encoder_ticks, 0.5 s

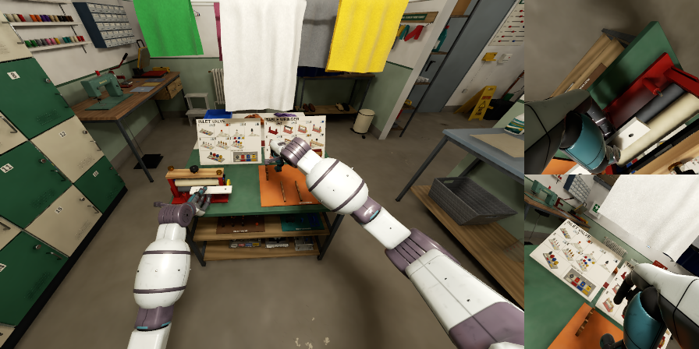R joints 56 30 -43 101 16 -65 40, 823 -98 236, 33 4 -94, 93 14 33, 36, tips 22 19 141, 23 98 143, 9 55 93. L joints 18 9 1 107 22 -59 167, 749 246 118, 97 -24 1, 0 3 100, 4, tips 22 -43 153, 30 -67 155, 6 -68 155. Torso joints 540. Base. Head -3 41. Camera 150 -4 746, 75 -4 -66, -5 -100 0
2680,2390,1553,3195,2234,1308,2499,36,22,19,141,23,98,143,9,55,93,2256,2147,2062,3260,2295,1375,3949,4,22,-43,153,30,-67,155,6,-68,155,540,0,0,2048,2016,2518

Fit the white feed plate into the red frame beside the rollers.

2679,2391,1553,3194,2235,1309,2499,37,22,19,141,23,98,144,9,54,92,2279,2182,2131,3190,2390,1387,3860,0,24,-54,150,30,-60,152,6,-63,153,540,0,0,2048,2018,2517
